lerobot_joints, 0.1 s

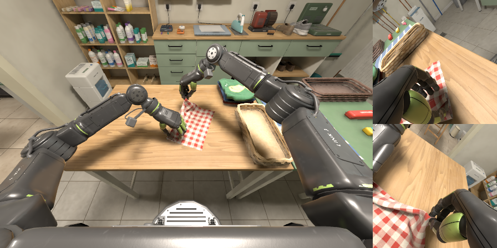R joints 86 15 -76 54 104 -70 -42, 596 -8 94, -3 0 -100, 21 98 0, 0, tips 17 49 120, 22 60 126, 4 53 123, -13 52 122, -27 54 109. L joints 61 37 -60 103 97 -75 -45, 410 55 33, -1 -7 -100, 20 98 -7, 34, tips 15 -22 124, 21 -71 125, 4 -72 125, -13 -72 122, -27 -74 109. Torso joints 315. Base. Head 0 50. Camera 100 1 479, 64 0 -77, 0 -100 0
{"right_j1.pos": 85.7, "right_j2.pos": 14.5, "right_j3.pos": -76.1, "right_j4.pos": 54.3, "right_j5.pos": 103.9, "right_j6.pos": -70.2, "right_j7.pos": -41.6, "right_grip.pos": 0, "right_thumb_x.pos": 17.3, "right_thumb_y.pos": 49.1, "right_thumb_z.pos": 119.9, "right_index_x.pos": 22.2, "right_index_y.pos": 60.2, "right_index_z.pos": 125.5, "right_middle_x.pos": 4.2, "right_middle_y.pos": 53.2, "right_middle_z.pos": 123.4, "right_ring_x.pos": -12.8, "right_ring_y.pos": 52.1, "right_ring_z.pos": 121.5, "right_little_x.pos": -27.2, "right_little_y.pos": 53.9, "right_little_z.pos": 109.4, "left_j1.pos": 60.5, "left_j2.pos": 36.7, "left_j3.pos": -59.9, "left_j4.pos": 102.9, "left_j5.pos": 97.2, "left_j6.pos": -75.4, "left_j7.pos": -44.6, "left_grip.pos": 36, "left_thumb_x.pos": 14.7, "left_thumb_y.pos": -22.2, "left_thumb_z.pos": 124.3, "left_index_x.pos": 21.4, "left_index_y.pos": -71.4, "left_index_z.pos": 125.0, "left_middle_x.pos": 4.2, "left_middle_y.pos": -71.7, "left_middle_z.pos": 125.4, "left_ring_x.pos": -12.6, "left_ring_y.pos": -72.2, "left_ring_z.pos": 121.7, "left_little_x.pos": -27.3, "left_little_y.pos": -74.2, "left_little_z.pos": 109.2, "t1.pos": 314.6, "forward.pos": 0.0, "left.pos": 0.0, "turn_left.pos": 0.0, "pan.pos": -0.1, "tilt.pos": 50.0}

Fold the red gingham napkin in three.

{"right_j1.pos": 85.7, "right_j2.pos": 14.5, "right_j3.pos": -76.1, "right_j4.pos": 54.3, "right_j5.pos": 103.9, "right_j6.pos": -70.2, "right_j7.pos": -41.6, "right_grip.pos": 0, "right_thumb_x.pos": 18.8, "right_thumb_y.pos": 69.8, "right_thumb_z.pos": 108.0, "right_index_x.pos": 20.1, "right_index_y.pos": 40.5, "right_index_z.pos": 117.3, "right_middle_x.pos": 4.6, "right_middle_y.pos": 47.5, "right_middle_z.pos": 120.5, "right_ring_x.pos": -12.8, "right_ring_y.pos": 52.7, "right_ring_z.pos": 121.5, "right_little_x.pos": -27.0, "right_little_y.pos": 53.8, "right_little_z.pos": 109.4, "left_j1.pos": 59.6, "left_j2.pos": 36.7, "left_j3.pos": -60.3, "left_j4.pos": 102.6, "left_j5.pos": 96.4, "left_j6.pos": -74.6, "left_j7.pos": -45.3, "left_grip.pos": 36, "left_thumb_x.pos": 14.8, "left_thumb_y.pos": -22.0, "left_thumb_z.pos": 124.3, "left_index_x.pos": 21.4, "left_index_y.pos": -71.5, "left_index_z.pos": 125.0, "left_middle_x.pos": 4.2, "left_middle_y.pos": -71.8, "left_middle_z.pos": 125.1, "left_ring_x.pos": -12.6, "left_ring_y.pos": -72.6, "left_ring_z.pos": 121.6, "left_little_x.pos": -27.1, "left_little_y.pos": -74.0, "left_little_z.pos": 109.2, "t1.pos": 314.6, "forward.pos": 0.1, "left.pos": 0.0, "turn_left.pos": 0.0, "pan.pos": -0.1, "tilt.pos": 50.0}
